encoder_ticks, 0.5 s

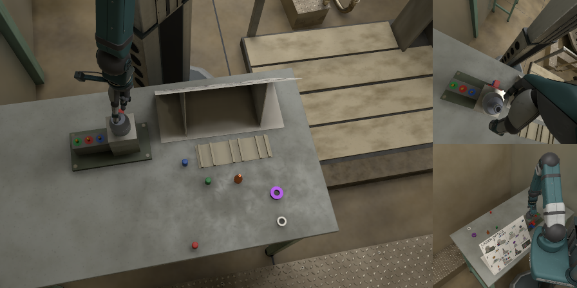R joints 74 42 118 21 164, 177 -421 222, 32 -48 -82, -43 69 -58, 37, tips 15 11 124, 15 81 125, 7 44 74. Torso joints 921. Base. Camera 647 -678 1296, -18 32 -93, 75 65 8
2887,2530,3396,2289,3912,37,15,11,124,15,81,125,7,44,74,921,0,0,2048

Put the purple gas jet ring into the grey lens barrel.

2783,2556,3407,2118,3608,36,15,11,124,15,82,125,7,44,74,921,0,0,2048
